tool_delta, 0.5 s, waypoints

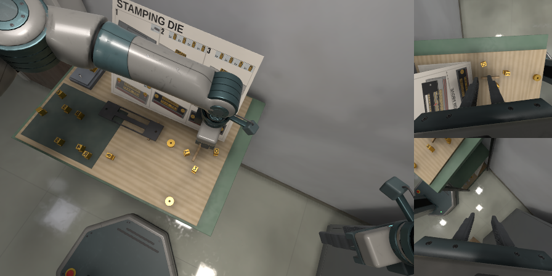R 345 512 -33, -1 100 1, 98 0 18, 50. L 65 634 225, -1 100 0, -33 -1 -95, 26. Base. Camera 717, 10 94 34, 99 -10 0

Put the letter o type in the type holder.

R500500500 L548506520500502472500 B500500500
